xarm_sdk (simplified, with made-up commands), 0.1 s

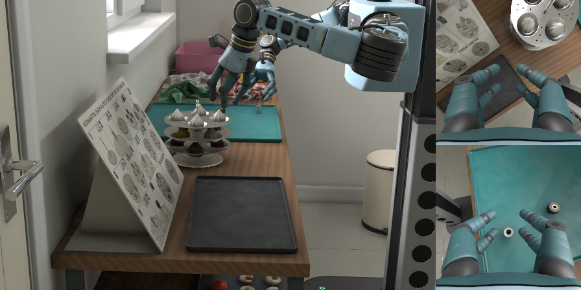R 369 -383 75, 18 71 -68, 97 -25 0, 35, tips 18 -26 131, 19 26 131, -19 26 132, -19 -26 131. L 459 307 221, 28 -20 -94, -57 -82 0, 26, tips 19 21 131, 19 -21 131, -19 -21 131, -19 21 131. Base. Camera 400 1782 564, 5 -95 -30, -100 -5 1
right.set_servo_cartesian([369.5, -383.5, 74.8, 179.9, -46.9, 75.8])
right.set_gripper_position(269)
right.move_thumb(18.5, -25.7, 130.9)
right.move_index(18.6, 25.8, 131.3)
right.move_middle(-18.6, 26.1, 131.5)
right.move_ring(-18.6, -25.7, 131.4)
left.set_servo_cartesian([459.2, 307.3, 221.0, 180.0, -19.9, -34.9])
left.set_gripper_position(196)
left.move_thumb(18.8, 20.8, 131.4)
left.move_index(18.6, -21.1, 131.3)
left.move_middle(-18.6, -20.9, 130.9)
left.move_ring(-18.6, 21.1, 130.9)
base.move(0.0, 0.0, 0.0)

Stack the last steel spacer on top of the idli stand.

right.set_servo_cartesian([369.7, -382.0, 75.0, 179.9, -46.9, 75.8])
right.set_gripper_position(270)
right.move_thumb(18.4, -25.4, 131.1)
right.move_index(18.6, 26.2, 131.3)
right.move_middle(-18.6, 26.0, 131.6)
right.move_ring(-18.6, -26.0, 131.4)
left.set_servo_cartesian([459.1, 307.3, 221.1, 179.9, -19.9, -34.9])
left.set_gripper_position(195)
left.move_index(18.6, -21.2, 131.2)
left.move_ring(-18.6, 21.2, 130.9)
base.move(0.0, 0.2, 0.0)
